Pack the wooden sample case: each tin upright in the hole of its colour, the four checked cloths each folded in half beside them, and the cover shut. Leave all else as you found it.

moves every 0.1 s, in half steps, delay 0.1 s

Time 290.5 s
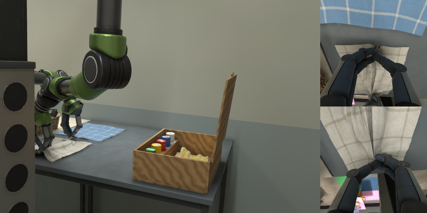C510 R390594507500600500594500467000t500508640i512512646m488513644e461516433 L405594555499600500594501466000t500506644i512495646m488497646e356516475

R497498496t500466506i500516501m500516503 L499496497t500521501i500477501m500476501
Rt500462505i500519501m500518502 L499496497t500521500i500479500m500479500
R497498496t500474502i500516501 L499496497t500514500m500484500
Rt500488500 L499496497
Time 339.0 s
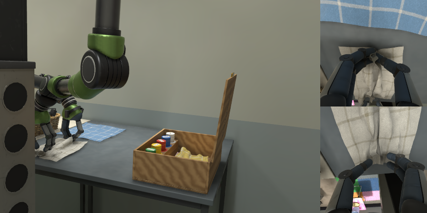C510 R389594509501600500594499466031t500489645i512538646m488538647e459516435 L406600554499600500594501466000t500507641i512495644m488495645e357516477

hold
Rt500488500
hold
hold
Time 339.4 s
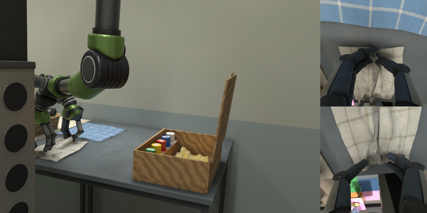C510 R389594509501600500594499466044t500476646i512538646m488538647e459516435 L406600554499600500594501466000t500507641i512495644m488495645e357516477

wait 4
R497504496
R497508496
R497512496
R499514497499500497500
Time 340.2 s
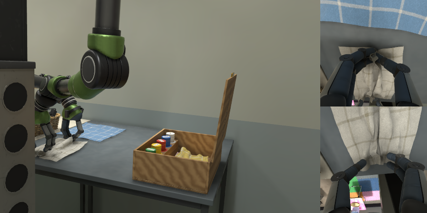C510 R389594509501600500594499466046t500475646i512538646m488538647e459516435 L406600554499600500594501466000t500507641i512495644m488495645e357516477

R499516497
R498516499
R497516498
R497512498
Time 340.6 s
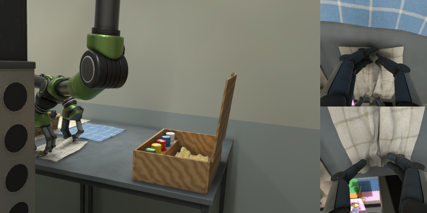C510 R389597509502600499594498466046t500475646i512538646m488538647e458516436 L406600554499600500594501466000t500507641i512495644m488495645e357516477

R497508496
hold
hold
hold
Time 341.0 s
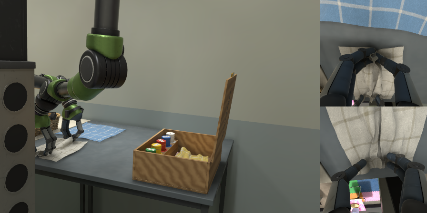C510 R389598510502600499594498466046t500475646i512538646m488538647e458516436 L406600554499600500594501466000t500507641i512495644m488495645e357516477

R498506495
R497510496
R497514496
R497514496
hold
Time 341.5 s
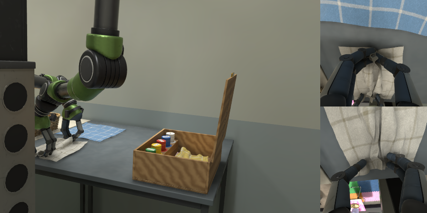C510 R389599510502600499594498466045t500475645i512538646m488538647e457516437 L406600554499600500594501466000t500507641i512495644m488495645e357516477

R498508495
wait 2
Rt500487500i500510500m500511500
Rt500474502i500517500m500516500
Ri500513500m500513500
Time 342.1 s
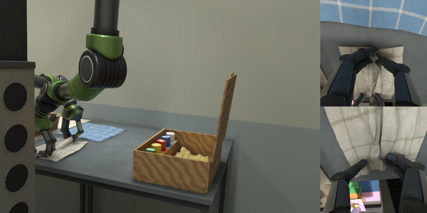C510 R389599510501600500594499466052t500473645i512542647m488541647e457516437 L406600554499600500594501466000t500507641i512495644m488495645e357516477

Rt500479502i500509501m500510501
Rt500481501i500506501m500507501
Rt500482501i500506501m500506501
Rt500483500i500506500m500506500
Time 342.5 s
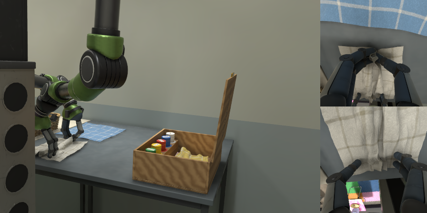C510 R389599510501600500594499466079t500459647i512554648m488556648e458516436 L406600554498600500594501466000t500507641i512495644m488495645e357516477

Rt500484500i500507500m500506500
Rt500484500i500507500m500506500
Rt500485500i500506500m500506500
Rt500485500i500506500m500506500
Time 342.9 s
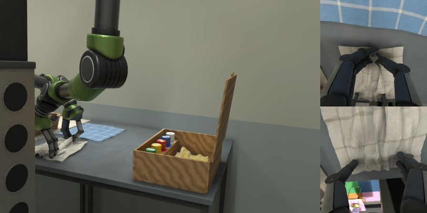C510 R389599510500600500594500466093t500452648i512562648m488563648e458516436 L406600554499600500594501466000t500507641i512495644m488495645e357516477

Rt500485499i500506499m500506499
Rt500485498i500506499m500506499
Rt500484498i500506499
Rt500486498
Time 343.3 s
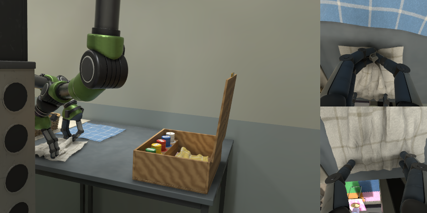C510 R389599510500600500594500466111t500442648i512569647m488570647e458516436 L406600554499600500594501466000t500507641i512495644m488495645e357516477

Rt500487498
Rt500488497
Rt500489497
Rt500491497
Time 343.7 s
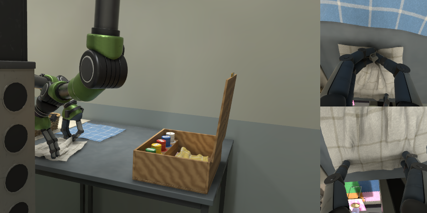C510 R389599510500600500594500466123t500432647i512571647m488572647e457516436 L406600554499600500594501466000t500507641i512495644m488495645e357516477

Rt500494498
Rt500497499
hold
R497504496
R497502496
R497498496
R497492496t500498499
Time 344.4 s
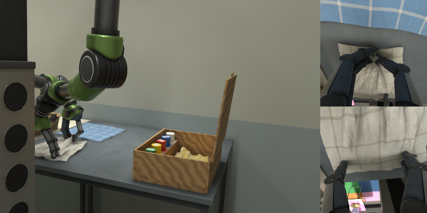C510 R389599510501600500594499466126t500428646i512571647m488572647e457516436 L406600554499600500594501466000t500507641i512495644m488495645e357516477

R496486495
R497484494
R498486495
hold
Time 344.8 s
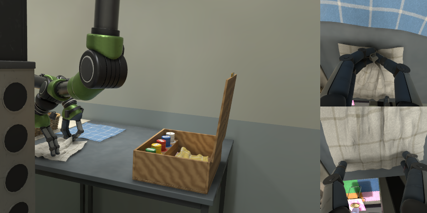C510 R389597510501600499594498466126t500427646i512572647m488572647e458516436 L406600554499600500594501466000t500507641i512495644m488495645e357516477

hold
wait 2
Rt500498500i500498500m500497500
Ri500486504m500485504
Ri500481505m500481505
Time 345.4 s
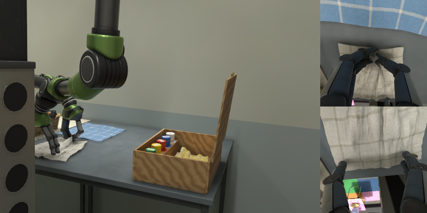C510 R389596510502600499594498466126t500425646i512571647m488570647e458516436 L406600554499600500594501466000t500507641i512495644m488495645e357516477

Ri500481504m500481504
Ri500481503m500481503
Ri500481501m500481501
Ri500481500m500481500
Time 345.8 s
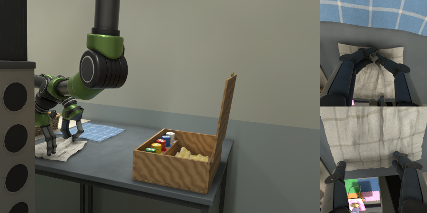C510 R389596510502600499594498466105t500425646i512548652m488547652e458516436 L406600554499600500594501466000t500507641i512495644m488495645e357516477

Ri500481499m500481499
Ri500481498m500481498
Ri500481497m500482497
Ri500486496m500486496
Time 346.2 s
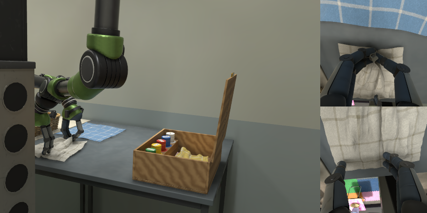C510 R389596510502600499594498466082t500425646i512524651m488524651e458516436 L406600554499600500594501466000t500507641i512495644m488495645e357516477

Ri500490496m500491496
hold
hold
R500502496
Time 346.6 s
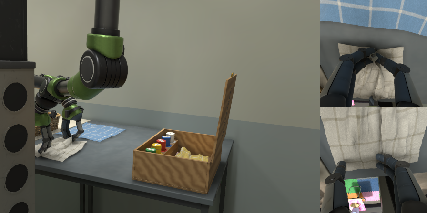C510 R389596510502600499594498466070t500425646i512512647m488512647e458516436 L406600554499600500594501466000t500507641i512495644m488495645e357516477

R501502494
R507502492
R509500491
R510502490
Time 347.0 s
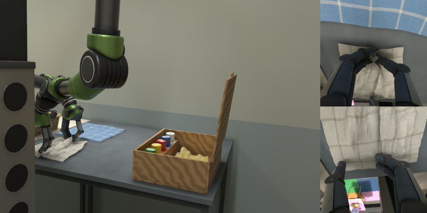C510 R390596509502600499594498466070t500425646i512512647m488512647e459516435 L406600554499600500594501466000t500507641i512495644m488495645e357516477

R510502490
R510502490
R511502492
R511502492
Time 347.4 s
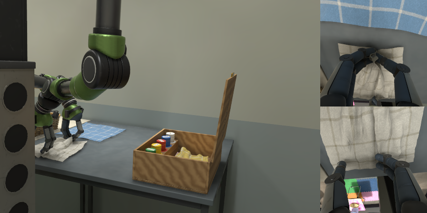C510 R392596508502600499594498466070t500425646i512512647m488512647e460516434 L406600554499600500594501466000t500507641i512495644m488495645e357516477

R512502491
R510502490
R510502490499500497500
R509502491
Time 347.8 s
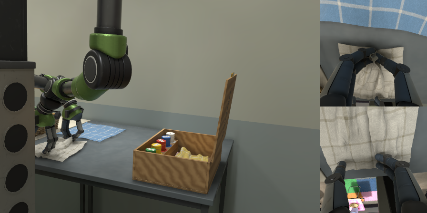C510 R394596508502600499594498466070t500425646i512512647m488512647e461516432 L406600554499600500594501466000t500507641i512495644m488495645e357516477

R509502491
R509502491
R510502490
R512502491
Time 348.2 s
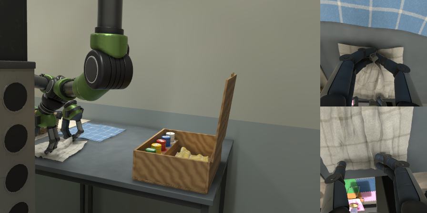C510 R396596507502600499594498467070t500425646i512512647m488512647e462516431 L406600554499600500594501466000t500507641i512495644m488495645e357516477

R512502491
R512502491
R509502491
R509502491
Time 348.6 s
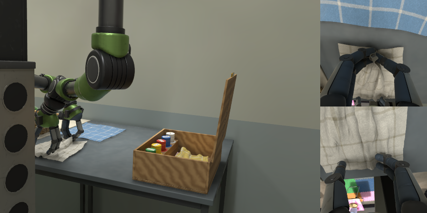C510 R399596506502600499594498466070t500425646i512512647m488512647e463516429 L406600554499600500594501466000t500507641i512495644m488495645e357516477

R509502491
R510502490
R510502490
R510502490
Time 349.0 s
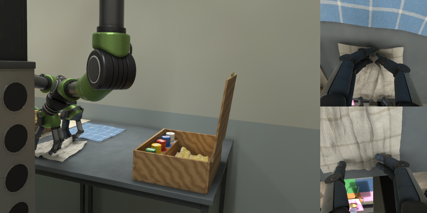C510 R401596505502600499594498467070t500425646i512512647m488512647e464516428 L406600554499600500594501466000t500507641i512495644m488495645e357516477

R509502491
R508502493
R506502494
hold
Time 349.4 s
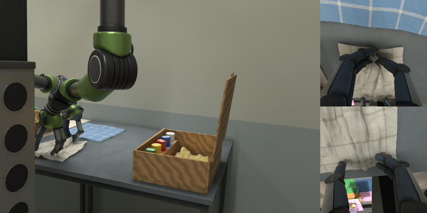C510 R403596505502600499594498467070t500425646i512512647m488512647e465516426 L406600554499600500594501466000t500507641i512495644m488495645e357516477

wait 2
R498504495
R498506495
R497508496499502497500
R497510496
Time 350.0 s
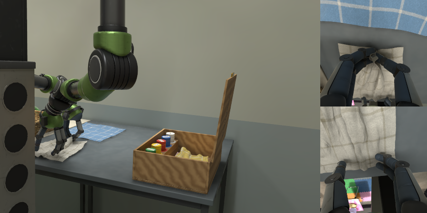C510 R403596504502600499594498466070t500425646i512512647m488512647e465516426 L406600554499600500594501466000t500507641i512495644m488495645e357516477

R497510496
R497510496
hold
R497506496
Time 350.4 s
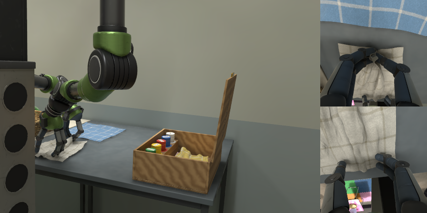C510 R403598505503600499594497466070t500425646i512512647m488512647e465516427 L406600554499600500594501466000t500507641i512495644m488495645e357516477

hold
hold
hold
R495498497t500504500i500518501m500518501
R493492496t500512500i500527500m500527500
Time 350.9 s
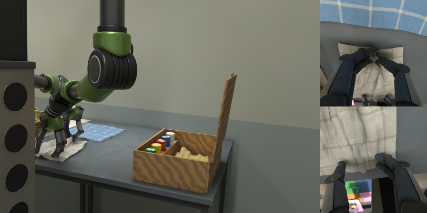C510 R403598505503600499594497466070t500425646i512512647m488512647e465516427 L406600554499600500594501466000t500507641i512495644m488495645e357516477

R489486499
R487482499500498500500t500510499
R480484503t500510499
R475490504t500511500
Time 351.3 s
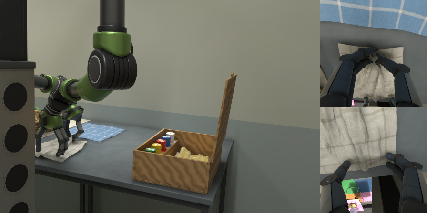C510 R402595505503600499594497466082t500438646i512538647m488538647e465516427 L406600554499600500594501466000t500507641i512495644m488495645e357516477

R472496505t500512500
R469500506t500512500
R469502506t500511500
R469502506t500502500i500498500m500498500
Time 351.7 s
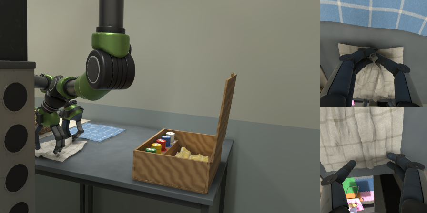C510 R398594507503600499594497467069t500453646i512539647m488539647e462516430 L406600554499600500594501466000t500507641i512495644m488495645e357516477

R475502504t500508499i500492499m500492499
R480502503t500502500i500499500m500499500
Rt500510499i500496499m500496499
R492502498t500501500i500505500m500505500
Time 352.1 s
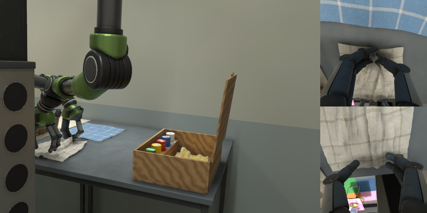C510 R394594508503600499594497467059t500459645i512535647m488535646e461516433 L406600554499600500594501466000t500507641i512495644m488495645e357516477

hold
hold
hold
hold
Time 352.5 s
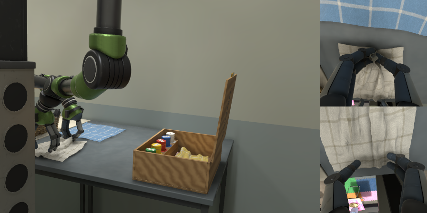C510 R393594508503600499594497467062t500460645i512539646m488539646e460516433 L406600554499600500594501466000t500507641i512495644m488495645e357516477

Rt500497500i500504500m500504500
hold
Rt500498500
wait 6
R498504495
R498506495
